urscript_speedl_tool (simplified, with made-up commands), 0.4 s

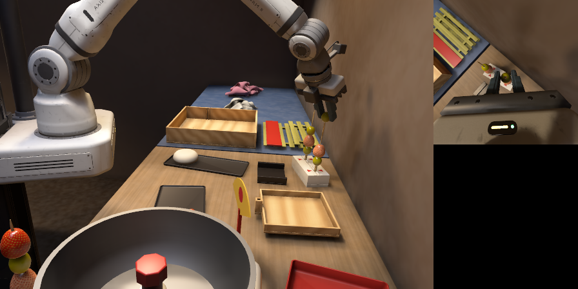R 293 214 822, 41 84 36, 63 2 -78, 24. Camera 411, 1 35 94, 100 -3 0

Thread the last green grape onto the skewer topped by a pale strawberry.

speedl(in_tool([-0.052, 0.002, 0.077, 0.01, 0.00, 0.00]), a=5)
rq_move(202)
